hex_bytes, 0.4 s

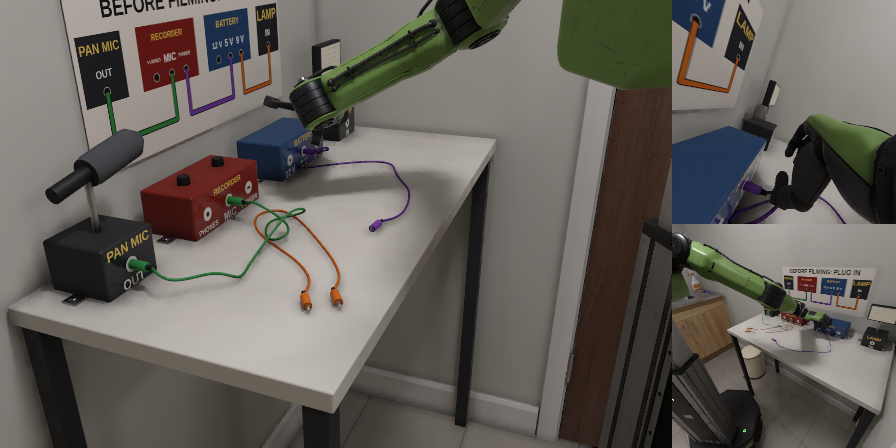R -31 339 1212, -8 82 57, 38 -50 77, 14, tips 17 27 106, 17 67 108, 7 43 75, -10 40 66. Base. Camera 419, -1 41 91, 100 2 0

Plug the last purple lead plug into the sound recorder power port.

7F680C7DF7E58087E4DB5800800800800800800800800800800800800800800800
